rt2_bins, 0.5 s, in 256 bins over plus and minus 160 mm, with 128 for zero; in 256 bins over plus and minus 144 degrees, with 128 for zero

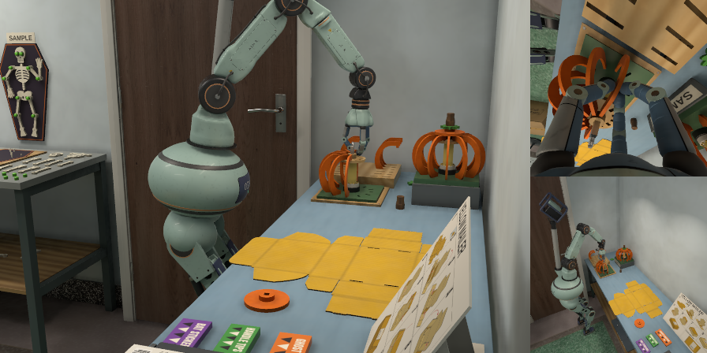R 427 130 914, -4 -1 -100, 98 -18 -4, 6, tips 0 -15 147, 7 6 145, -8 6 145. Base. Camera 447 -1857 1307, -16 96 -24, 99 17 -1

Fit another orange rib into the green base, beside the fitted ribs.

0 131 132 153 128 128 130 217 128 126 127 133 131 129 123 130 129 128 128 128
